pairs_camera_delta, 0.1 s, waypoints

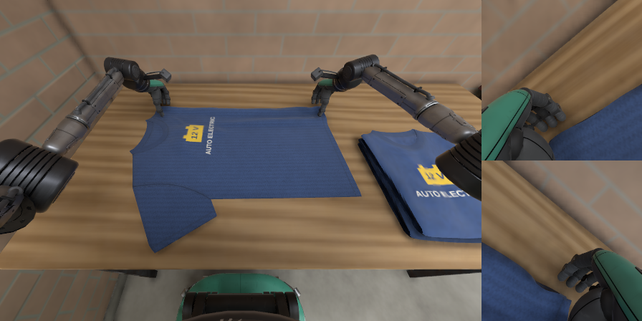R 299 -210 676, 0 60 80, 0 -80 60, 62, tips 15 8 125, 21 85 126, 4 84 125, -12 84 122, -28 86 110. L -300 -210 683, 0 60 80, 0 80 -60, 61, tips 15 -8 124, 21 -84 125, 4 -84 125, -13 -84 122, -28 -87 109. Base. Head 0 42. Camera 447, 0 -60 -80

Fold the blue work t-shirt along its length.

R: position x=+0 y=-1 z=+1 rotation rx=+0.0 ry=+0.1 rz=-0.3 grip=-1 thumb thumb_x=+0 thumb_y=+0 thumb_z=+0 index index_x=+0 index_y=+0 index_z=+0 middle middle_x=+0 middle_y=+0 middle_z=+0 ring ring_x=+0 ring_y=+1 ring_z=+0 little little_x=+0 little_y=+1 little_z=+0 | L: position x=+0 y=-1 z=+0 rotation rx=+0.2 ry=+0.1 rz=-0.1 grip=+1 thumb thumb_x=+0 thumb_y=+0 thumb_z=+0 index index_x=+0 index_y=+0 index_z=+0 middle middle_x=+0 middle_y=-1 middle_z=+0 ring ring_x=+0 ring_y=-1 ring_z=+0 little little_x=+0 little_y=-1 little_z=+0 | base forward=+0 left=+0 turn_left=+0.0 | head pan=-0.2 tilt=+0.0
